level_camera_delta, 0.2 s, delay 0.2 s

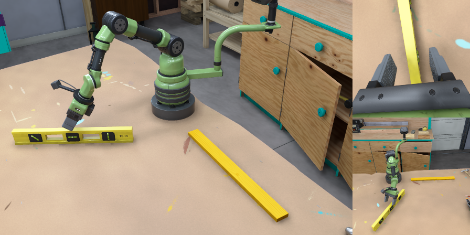R -393 702 1109, -55 84 0, 1 0 100, 62. Camera 1667, -2 54 84, 100 3 0

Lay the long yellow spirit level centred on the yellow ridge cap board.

R492545500
